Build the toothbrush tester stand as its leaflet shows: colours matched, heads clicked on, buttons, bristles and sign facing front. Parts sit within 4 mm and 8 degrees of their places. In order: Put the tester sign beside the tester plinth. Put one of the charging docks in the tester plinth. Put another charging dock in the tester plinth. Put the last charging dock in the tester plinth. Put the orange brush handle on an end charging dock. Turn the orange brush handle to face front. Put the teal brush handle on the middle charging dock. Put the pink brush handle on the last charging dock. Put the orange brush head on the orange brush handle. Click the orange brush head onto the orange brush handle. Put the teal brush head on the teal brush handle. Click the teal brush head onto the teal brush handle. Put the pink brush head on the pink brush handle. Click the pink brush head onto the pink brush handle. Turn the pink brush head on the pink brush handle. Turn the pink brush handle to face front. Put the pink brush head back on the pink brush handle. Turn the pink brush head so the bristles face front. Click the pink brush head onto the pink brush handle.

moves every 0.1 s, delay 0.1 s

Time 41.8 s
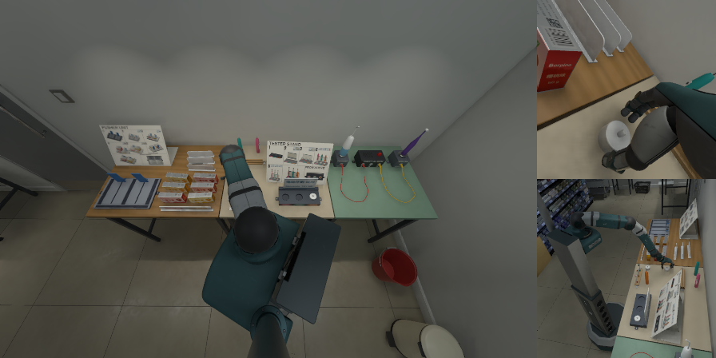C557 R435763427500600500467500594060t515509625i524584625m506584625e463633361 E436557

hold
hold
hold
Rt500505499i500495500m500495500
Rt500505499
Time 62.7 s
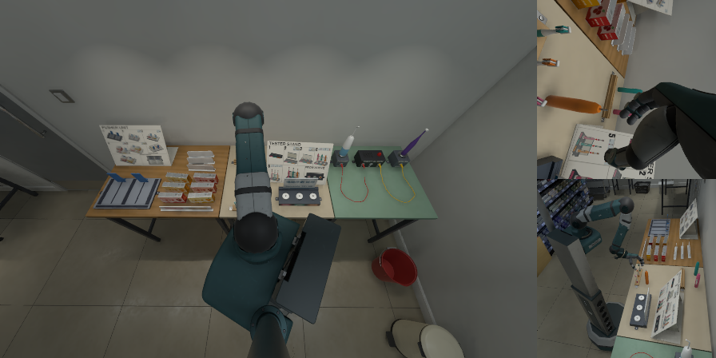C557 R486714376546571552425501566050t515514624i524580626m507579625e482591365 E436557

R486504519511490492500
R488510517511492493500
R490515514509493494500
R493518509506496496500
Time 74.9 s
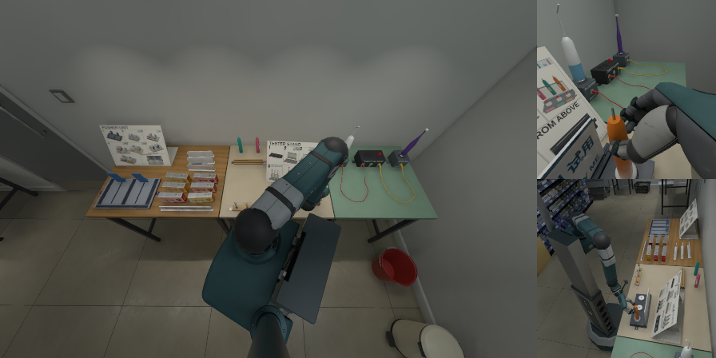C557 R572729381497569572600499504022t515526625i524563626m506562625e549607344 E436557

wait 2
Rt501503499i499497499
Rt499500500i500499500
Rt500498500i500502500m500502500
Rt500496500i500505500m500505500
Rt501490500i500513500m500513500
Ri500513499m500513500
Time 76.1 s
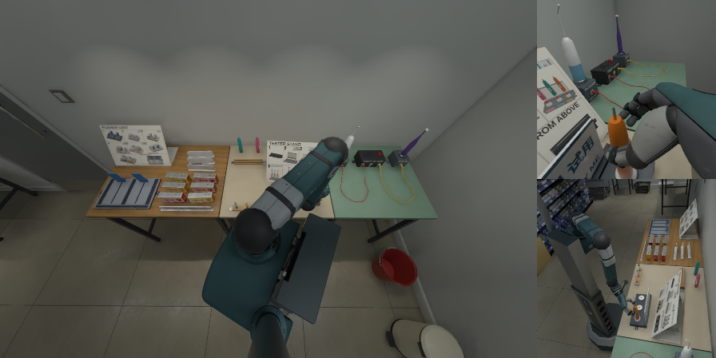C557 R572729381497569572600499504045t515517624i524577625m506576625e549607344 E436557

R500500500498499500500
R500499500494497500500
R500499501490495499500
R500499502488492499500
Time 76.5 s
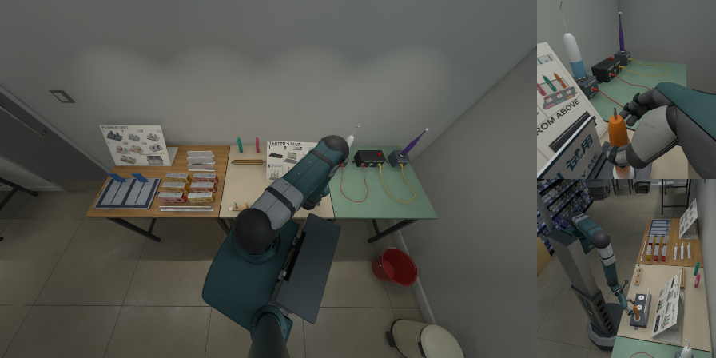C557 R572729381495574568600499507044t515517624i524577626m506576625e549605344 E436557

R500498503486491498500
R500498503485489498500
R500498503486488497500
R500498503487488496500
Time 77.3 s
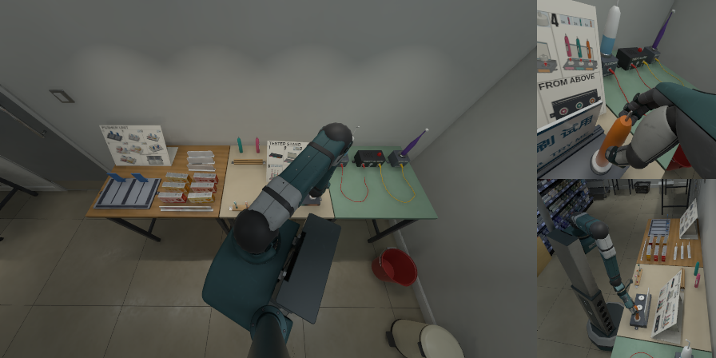C557 R572729382487595529591499541044t515517624i524577626m506576625e547593344 E436557

R499499502490486494500
R499499502491485494500
R499500502491485493500
R499500502491485493500
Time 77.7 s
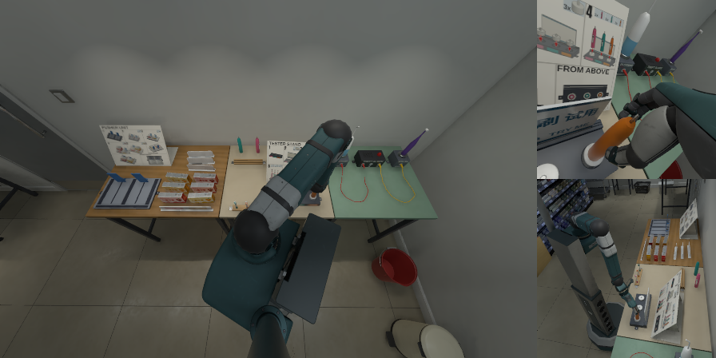C557 R571729382492599512579499561044t515517624i524577626m506576625e545591344 E436557

R498500502492485493500
R498499502493485492500
R498500502493485492500
R497500501493485492500
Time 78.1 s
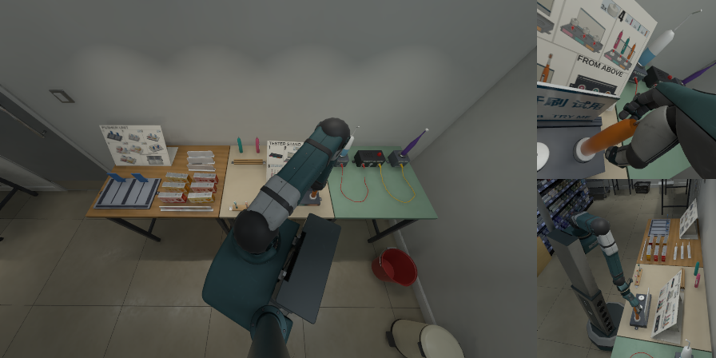C557 R571729382503600499563499578044t515517624i524577626m506576625e544590345 E436557

R497500501494485491500
R498500501495485490500
R497501500495485490500
R497501500495485490500
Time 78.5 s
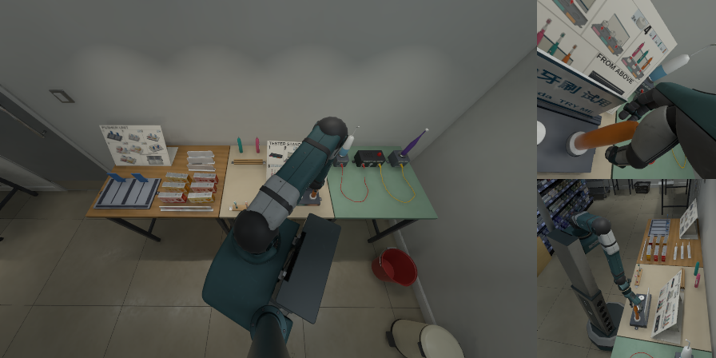C557 R571729382518598492543499590044t515517624i524577626m506576625e543590346 E436557

R497501500496486489500
R497500500497486489500
R497501500497486488500
R498501500498487487500
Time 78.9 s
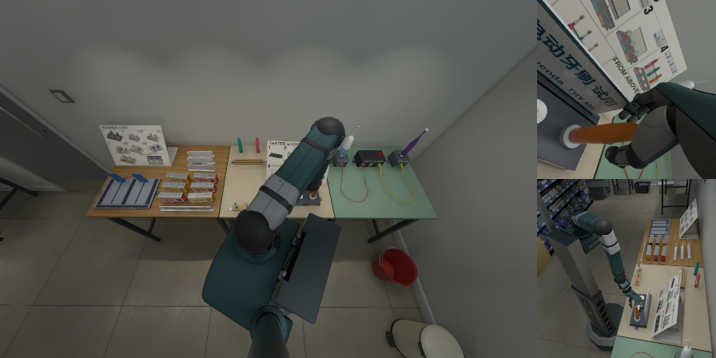C557 R570729382536593492522500598044t515517624i524577626m506576625e541591348 E436557

R498501500498488488500
R497501499499489489500
R498501499500492490500
R499501499500493492500
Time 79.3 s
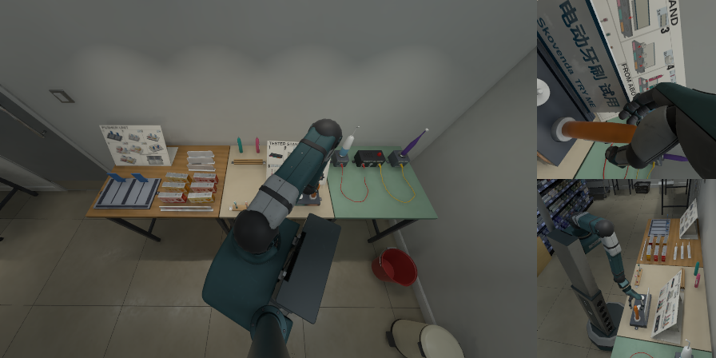C557 R570729382553585498504500600044t515517624i524577626m506576625e541594349 E436557

R499501499500495494500
hold
R500500500500500500500
hold
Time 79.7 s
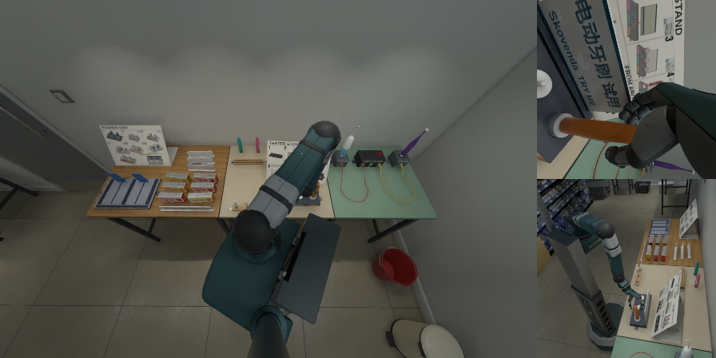C557 R570729382558581501499500600044t515517624i524577626m506576625e540596350 E436557

hold
Rt500505500i500494499m500495500
hold
Ri500494500m500495500
Rt500504500i500496500m500495500
Ri500496500m500495500
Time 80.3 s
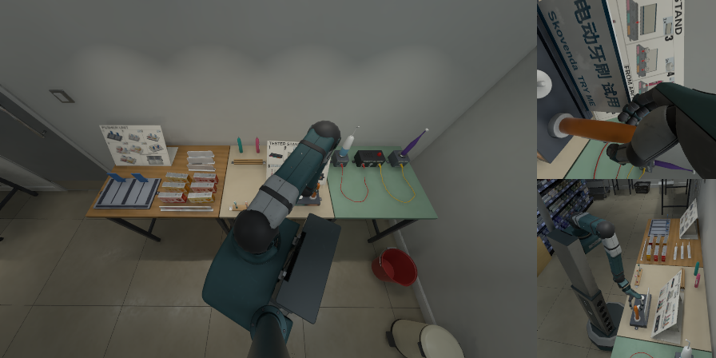C557 R570729382558581501499500600035t516521624i524571625m506572625e540596350 E436557

Rt500503500i500495500m500495500
Rt499503500i500496500m500495500
Rt499504500i500496500m500495500
Rt500504500i499495500m500495500
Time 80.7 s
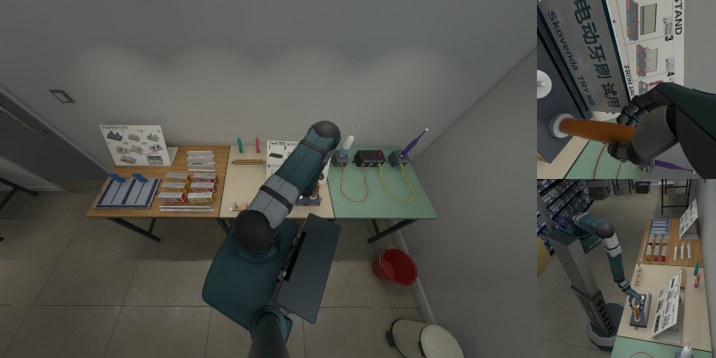C557 R570729382558581501499500600026t516525624i524566625m506566625e540596350 E436557

Rt500499500m501500500
Rt500502500i499500500m500499500
Rt501507499i500499500m500498499
Rt501507499i500500499
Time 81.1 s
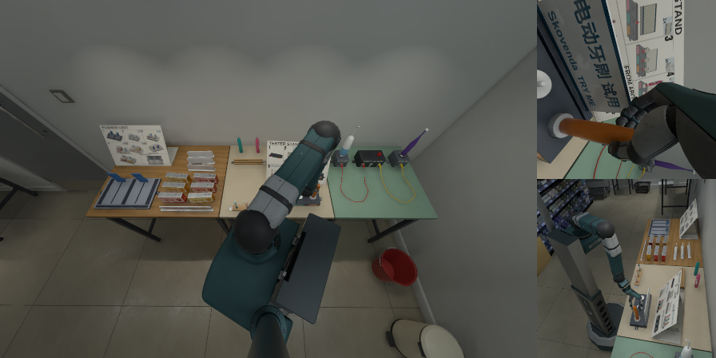C557 R570729382558581501499500600024t515524625i524563626m507564626e540596350 E436557

Ri500498499m500497499
Rt500504499i500497499m500496499
hold
hold
R500499501500502503500
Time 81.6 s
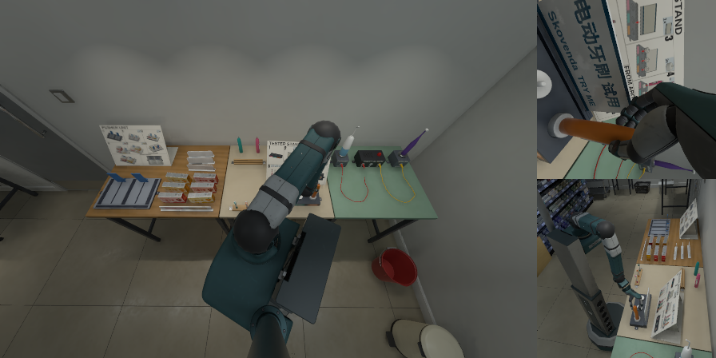C557 R570729382558581501499500600022t515526624i524563625m507564626e540596350 E436557

R501499501500506507500
R502499501501509511500
R502499501501511513500
R502499500501513513500
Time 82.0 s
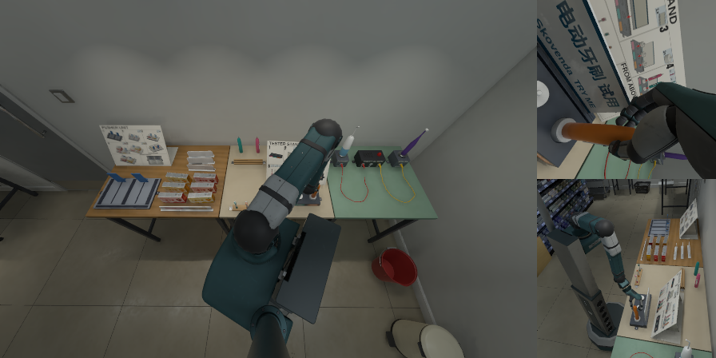C557 R570729383548588496509499600022t515526624i524563625m507564626e541594349 E436557

R502499500502514513500
R502499500503514513500t500506499i499500500
R503499500503515512500
R503500500504515511500
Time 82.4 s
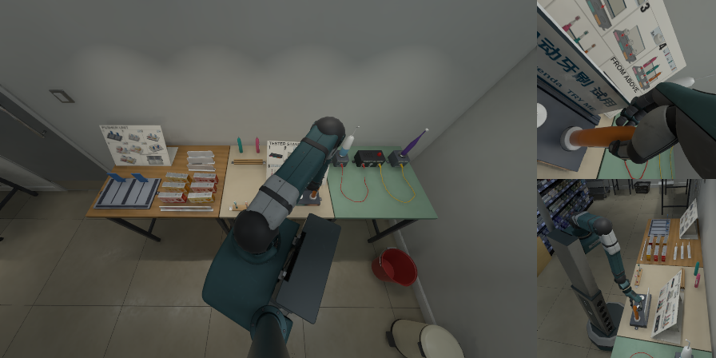C557 R570729382528596491530500595022t515526624i524562625m507564626e541591347 E436557

R502500500505515511500i500499500
R502500499505515510500
R502500499505515510500
R502500499506516509500t501506499
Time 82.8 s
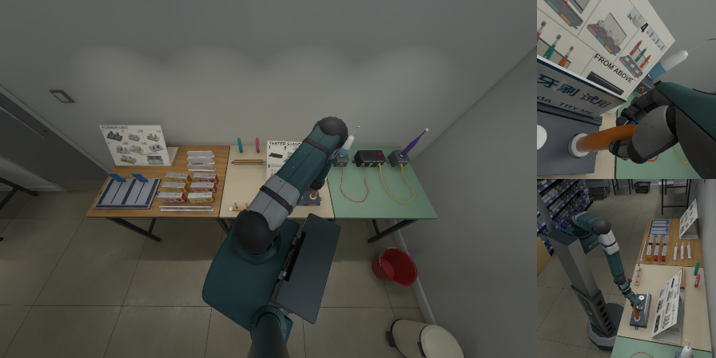C557 R571729382511599494552499586022t514526624i523563625m507564626e543590346 E436557

R502500499507516509500
R501501498507516508500
R501501498507515508500
R501501498508515507500
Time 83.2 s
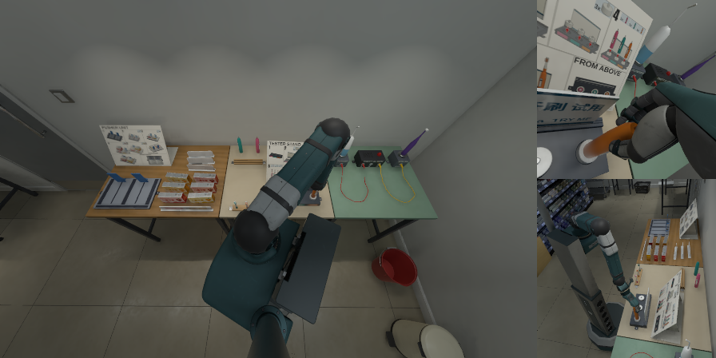C557 R571729382497600504571499571022t515527624i524563625m507564626e544590345 E436557

R501501498509515507500
R501501498509515507500
R501501497510515507500
R500501497510514506500
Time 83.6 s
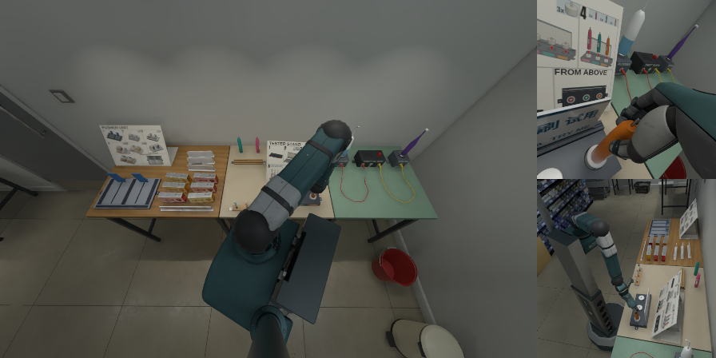C557 R571729382489597519585499552022t515527624i524563625m507564626e545591344 E436557

R500501498509512505500
R500501498507509503500
R500501499505506502500
R500501500503503501500
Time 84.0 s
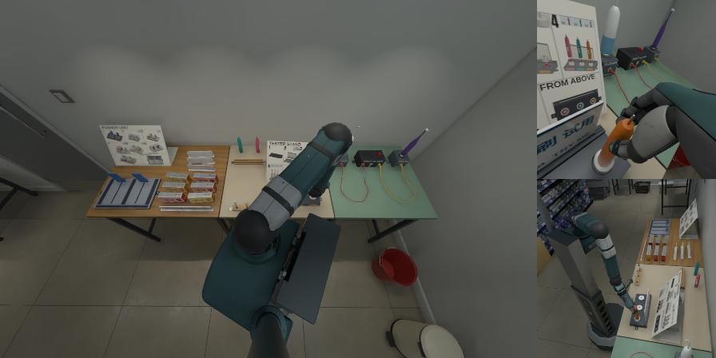C557 R571729382487593533593500537022t515527625i524563625m507564626e546593344 E436557

hold
hold
R499500500498498499500
R499500500496495498500
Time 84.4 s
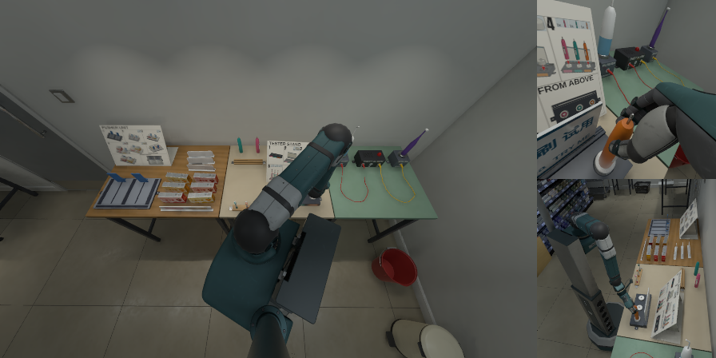C557 R571729382487593535593499536022t515527625i524563625m507564626e547594344 E436557

R500500501494492497500
R500500502492490497500
R499500502492490497500
R499500502494491497500t498506498m499495498
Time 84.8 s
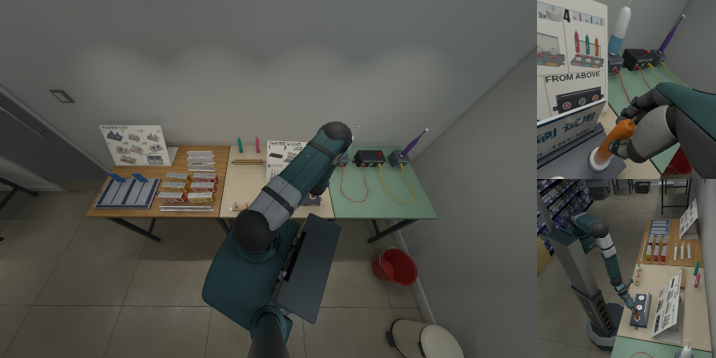C557 R571729382488596524588500547022t516527625i524563625m507564626e546592344 E436557

R500500501496493497500
R500500501497495498500
R499500501498497499500
hold
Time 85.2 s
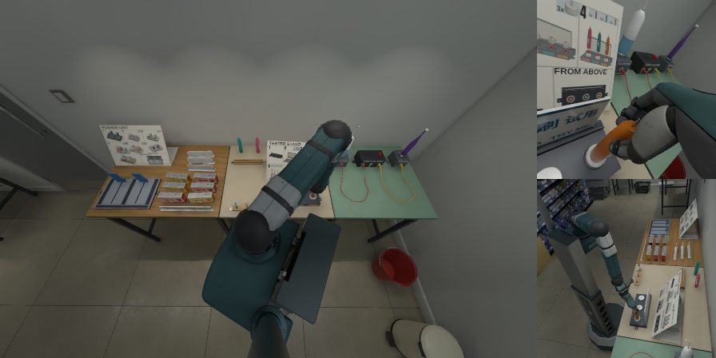C557 R571729382490598516583500555022t515527624i524563625m506564626e545591344 E436557

R500500500
Rt499505500m500497499
Rt499503500i500499500
Rt500501500i500499500m500499500
Rt500499499i500501500m500501500
Rt500497499i500504500m500503500
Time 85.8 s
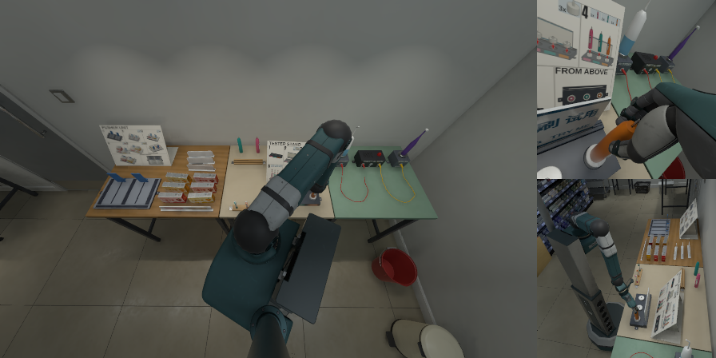C557 R571729382490598516583500556023t515526625i524563626m506564626e545591344 E436557

Rt500495500i500506500m500505500
Rt500489500i500513500m500513499
Rt500493501i500510500m500510500
Rt500496500
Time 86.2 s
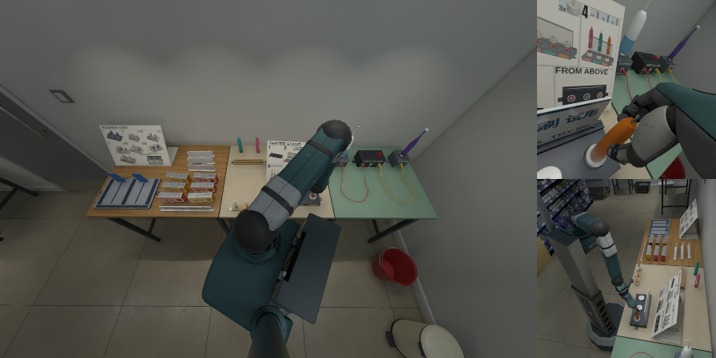C557 R571729382490598516583500556039t515519624i524572626m506573625e545591344 E436557

hold
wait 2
R500500500498497499500
R500500501496494497500
R499499501495491496500
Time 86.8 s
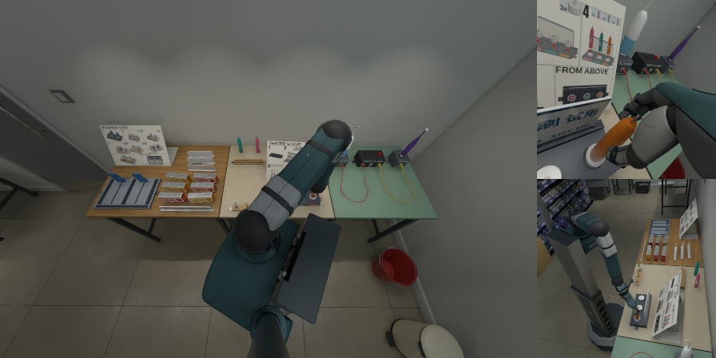C557 R571729382490598515582500557044t515517624i524576626m506577626e545591344 E436557

R498499501494489495500
R499499502493487494500
R499500502493486493500
R498500501493486493500
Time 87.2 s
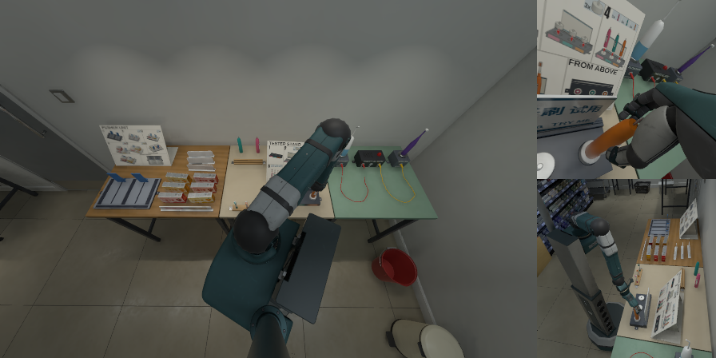C557 R571729382496600505572500570044t515517624i524576626m506577626e544590345 E436557

R498500501494486493500
R498500501495486492500
R498500501495487492500
R498500501496488493500
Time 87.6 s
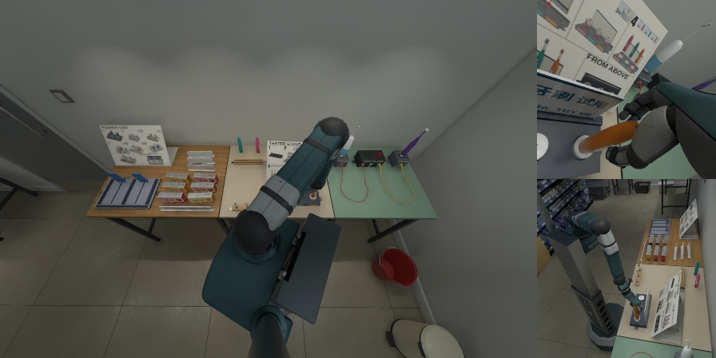C557 R571729382508600495555499584044t515517624i524576626m506577626e543590346 E436557

R498500501496489493500
R498500500497492495500
R499500500498495496500
R500500500499497498500
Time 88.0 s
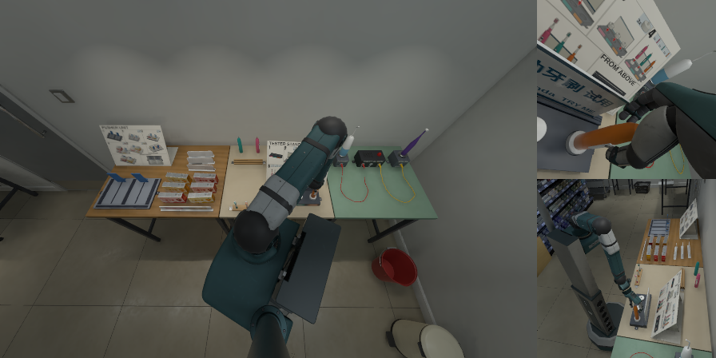C557 R571729382519598492541500591044t515517624i524576626m506577626e542590347 E436557

hold
hold
R499488500
R499476500
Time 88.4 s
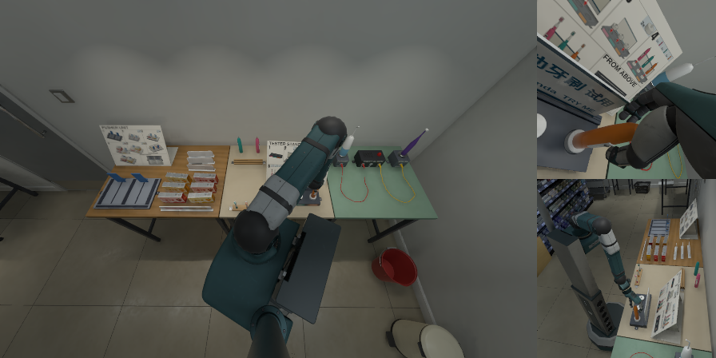C557 R571729382521597491538500592044t515517624i524576626m506577626e542590347 E436557

R500468500
R499465500
R495465504500500501500
R489467510501500502500t500497500i500503500m500503500
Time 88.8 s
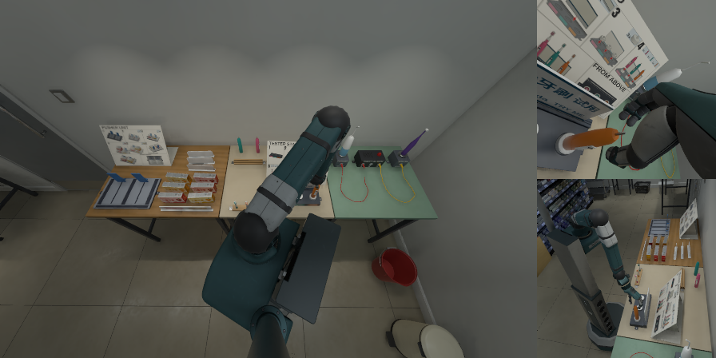C557 R570716383521597492538500592044t515517624i524576626m506577626e539578344 E436557

R480473517502500504500
R472478524502499505500
R466482529502499506500
R462485532502499507500
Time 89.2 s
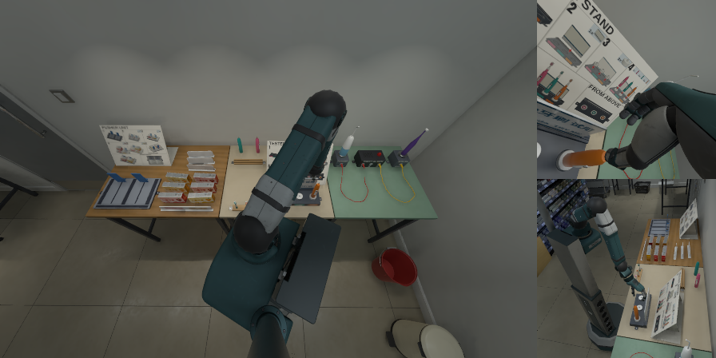C557 R562703390516599494537499593049t515515624i524579626m506579626e531567343 E436557

R460487534503499507500
R459488534503499507500
R459487534503500507500
R459488533503500507500
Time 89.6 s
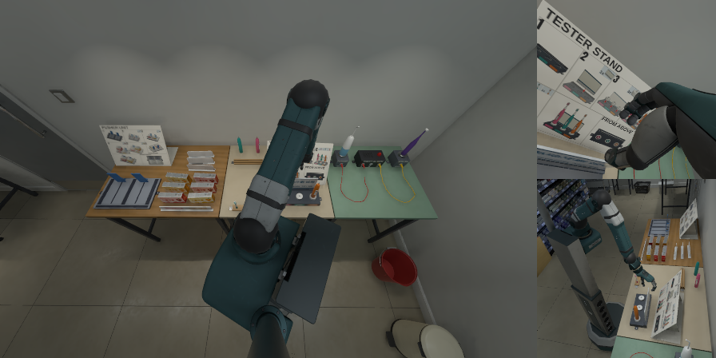C557 R545697404506600498536500593050t515514624i524579626m506580626e521563346 E436557

R458488534503500507500
R458488534503500507500
R459488534503500507500
R459488534503501507500
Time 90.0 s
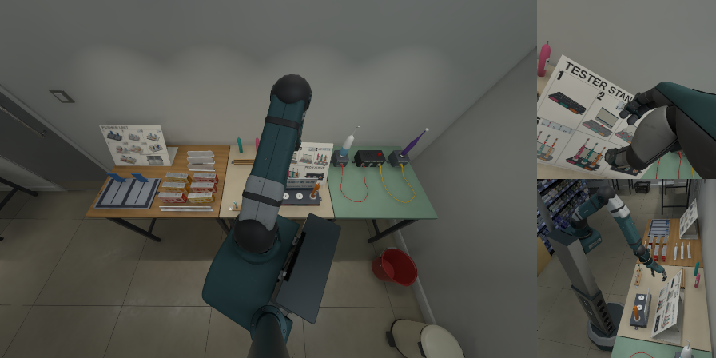C557 R527692419495600502536499593050t515514624i524579626m506580626e511562350 E436557

R459488533503501507500
R459488533503501507500
R459488533503502507500
R459488533503502508500
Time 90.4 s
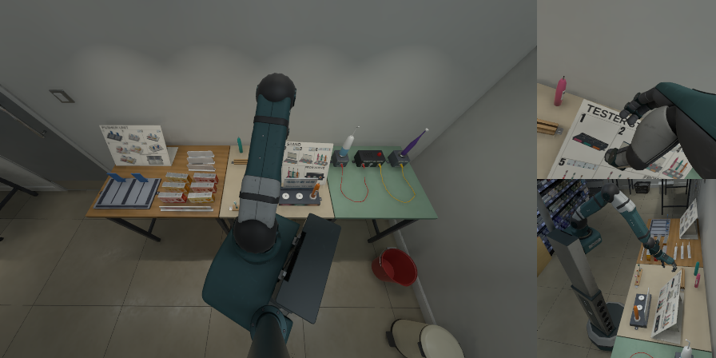C557 R510687434485599507538500593050t515514624i524579626m506580626e502563352 E436557

R459487533504502508500
R459488532504502507500
R459488532504502508500
R460488532504503508500
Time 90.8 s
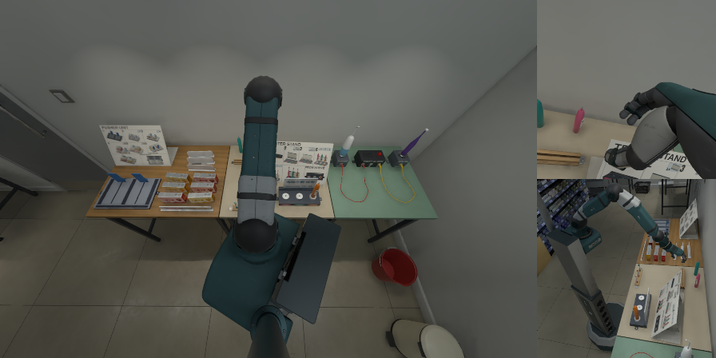C557 R492681449474596512540500591050t515514624i524579626m506580626e494567356 E436557

R460488533504503508500
R461488533504503508500
R460489532505503508500
R460489531506503509500
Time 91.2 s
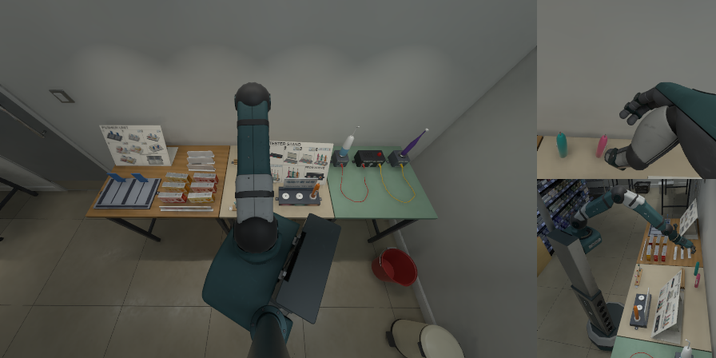C557 R474676464463591518544500590050t515514624i524579626m506580626e487573359 E436557

R461489532506503509500
R462489532506503509500
R464490529505503509500
R469491525505503508500
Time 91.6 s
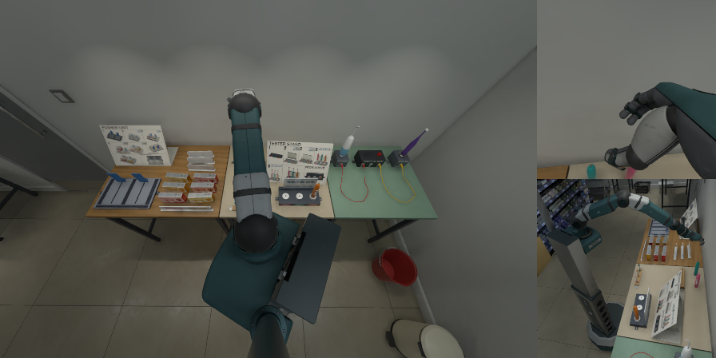C557 R456671478452584527548500588050t515514624i524579626m506580626e480583363 E436557

R476493520505502507500
R482495515504502505500
R490497508502501503500
hold
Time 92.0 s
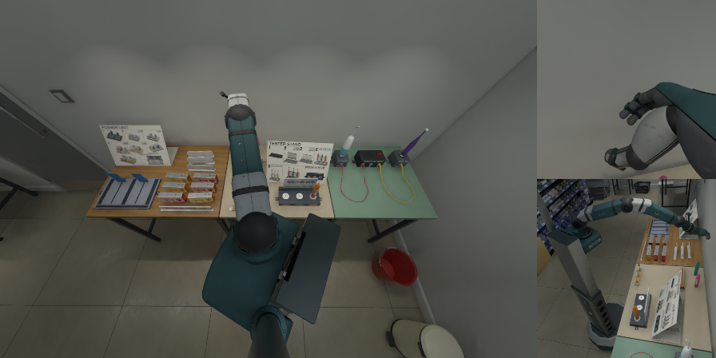C557 R445667488445577533551500586050t515514624i524579626m506580626e475593365 E436557

hold
hold
hold
R500503500
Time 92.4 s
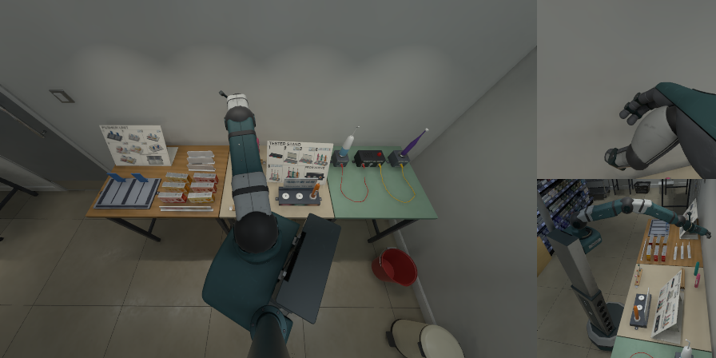C557 R444667488444576533551500586050t515514624i524579626m506580626e475594365 E436557

R500508500e500508500
R500513500e500514500
R500518500e500518500
R500522500e500520500
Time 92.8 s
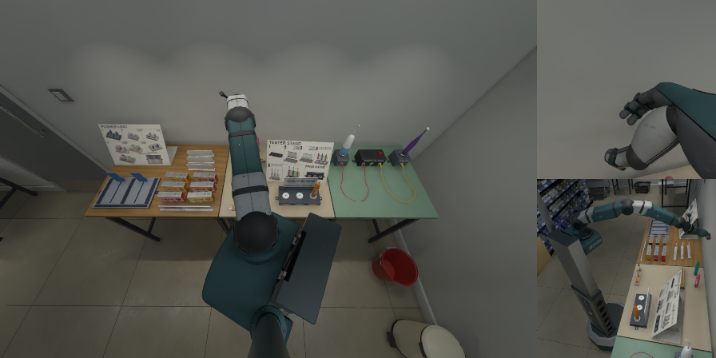C557 R444667488444576533551500586050t515514624i524579626m506580626e475595365 E436557

R500523500e500521500
R500520500e500519500
R500516500e500516500
R500514499e500515500
